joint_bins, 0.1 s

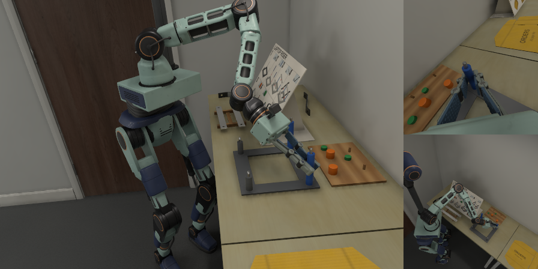R joints -52 76 -57 115 165 51 69, 679 40 69, 84 3 -55, 4 -100 0, 17. Torso joints 384. Base. Camera 1055 -613 566, -70 55 -46, 66 75 -11

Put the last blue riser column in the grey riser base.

128 128 128 128 128 128 128 84 128 128 128 128
